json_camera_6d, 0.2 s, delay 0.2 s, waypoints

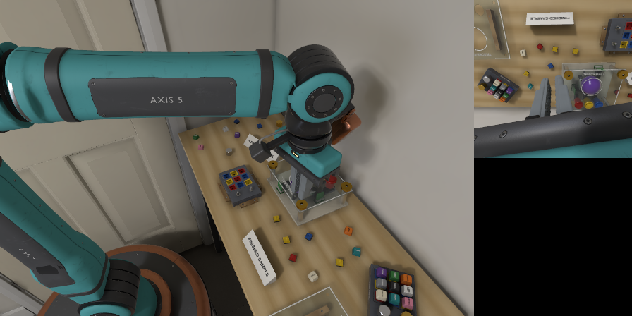R 120 59 554, 7 71 70, -57 -55 61, 9. Camera 632, -7 -71 -70
{"arm": {"position": [0.120, 0.059, 0.554], "rotation": [-0.821, 0.437, -0.368, -0.568, -0.549, 0.613], "gripper": 0.009}}

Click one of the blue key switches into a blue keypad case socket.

{"arm": {"position": [0.067, 0.055, 0.649], "rotation": [-0.819, 0.442, -0.365, -0.569, -0.551, 0.610], "gripper": 0.009}}
